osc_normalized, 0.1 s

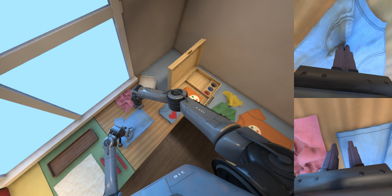R 506 -76 68, 0 0 -100, -94 -34 0, 26. L 338 107 53, -4 -15 -99, 54 83 -15, 3. Base. Head -25 67. Camera 213 -24 952, 36 -17 -92, -42 -91 0

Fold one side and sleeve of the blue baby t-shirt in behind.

[0.000, 0.000, 0.000, 0.000, 0.000, 0.000, 0.45, 0.028, 0.027, -0.002, -0.011, 0.005, 0.037, 0.93, 0.000, 0.000, 0.000, 0.000, 0.000]
